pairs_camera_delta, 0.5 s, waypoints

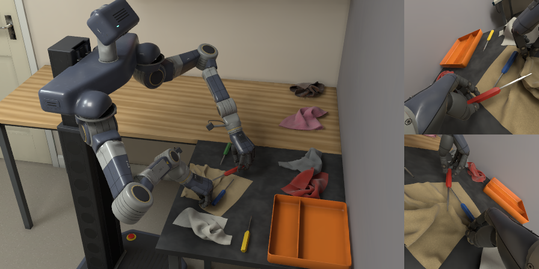R 4 242 1692, 5 79 61, 100 -3 -4, 0, tips 22 49 122, 22 62 128, 5 38 120, -12 47 121, -28 49 109. L 150 126 1805, 1 87 50, -57 -41 72, 11, tips 16 -32 124, 31 -57 126, 4 -60 126, -12 -50 121, -28 -52 109. Base. Camera 1129, -1 -84 -54

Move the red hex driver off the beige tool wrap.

R: position x=+0 y=+1 z=+0 rotation rx=-0.1 ry=+0.0 rz=+0.1 thumb thumb_x=+0 thumb_y=+33 thumb_z=-21 index index_x=-4 index_y=-37 index_z=-16 middle middle_x=+0 middle_y=+0 middle_z=+0 | L: position x=+1 y=-2 z=+0 rotation rx=+0.0 ry=+0.2 rz=+0.2 grip=-11 thumb thumb_x=+4 thumb_y=-36 thumb_z=-17 index index_x=-11 index_y=+26 index_z=-12 middle middle_x=+0 middle_y=+13 middle_z=-5 ring ring_x=+0 ring_y=-1 ring_z=+0 little little_x=+0 little_y=+1 little_z=+0 | base forward=+0 left=+0 turn_left=+0.0
